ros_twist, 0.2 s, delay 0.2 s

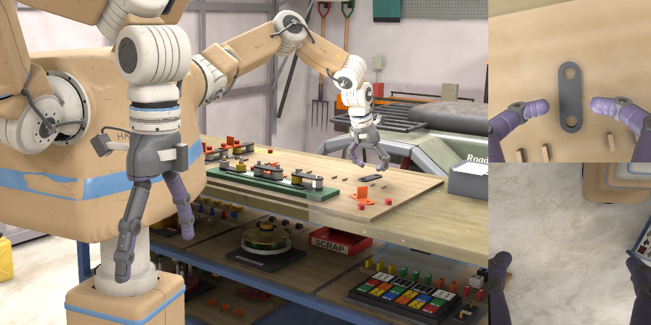R 309 -354 188, 0 0 -100, 0 100 0, 126, tips 0 -74 146, 0 74 147. L 331 730 40, 14 31 -94, 92 -40 0, 41, tips 0 29 130, 0 -29 131. Base. Camera 692 -953 469, -40 89 -24, 91 41 1

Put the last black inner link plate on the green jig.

right_twist: {linear: {x: 0.000, y: 0.000, z: 0.000}, angular: {x: 0.00, y: 0.00, z: 0.00}}
right_gripper: {position: 0.126}
right_thumb: {thumb_x: 0.000, thumb_y: 0.000, thumb_z: 0.000}
right_index: {index_x: 0.000, index_y: 0.000, index_z: 0.000}
left_twist: {linear: {x: -0.001, y: 0.004, z: -0.053}, angular: {x: 0.00, y: 0.00, z: 0.00}}
left_gripper: {position: 0.041}
left_thumb: {thumb_x: 0.000, thumb_y: 0.000, thumb_z: 0.000}
left_index: {index_x: 0.000, index_y: 0.000, index_z: 0.000}
cmd_vel: {linear: {x: 0.000, y: 0.000}, angular: {z: 0.00}}
